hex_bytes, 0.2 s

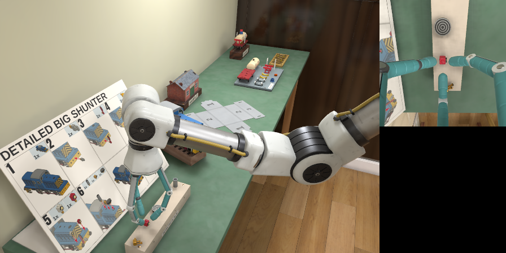R -104 606 591, -3 100 -6, 58 -3 -81, 22, tips 0 -17 199, 15 9 200, -15 9 199. Base. Camera 676, 0 51 86, 100 -1 0

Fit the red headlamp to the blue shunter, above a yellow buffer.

8097FB875800800800DF0800800800800800800800800800800800800
